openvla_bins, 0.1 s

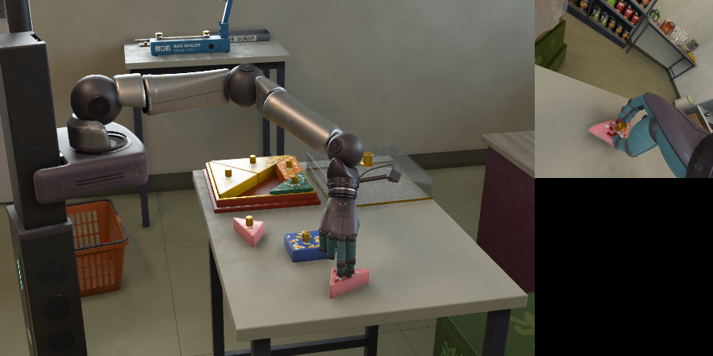R 161 178 1484, 0 92 39, -15 39 -91, 32, tips 15 23 124, 24 70 125, 6 70 125, -10 40 66, -21 39 60. Base. Camera 792, 0 -92 -39

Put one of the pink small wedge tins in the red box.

128 128 128 128 128 128 54 128 128 128 128 126 127 128 126 126 128 128 128 128 128 128 128 128 128
